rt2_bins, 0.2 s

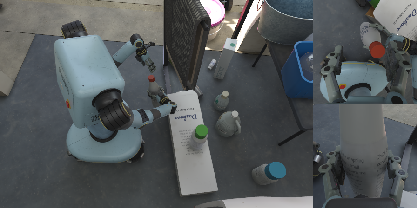R 424 92 280, -9 93 -36, 100 9 -3, 73. L 435 165 454, 13 -27 -95, 28 -91 30, 79. Camera 117 -644 1773, 17 38 -91, 88 -46 -3

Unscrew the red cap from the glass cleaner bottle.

0 132 145 125 124 131 136 99 128 127 128 129 128 123 61
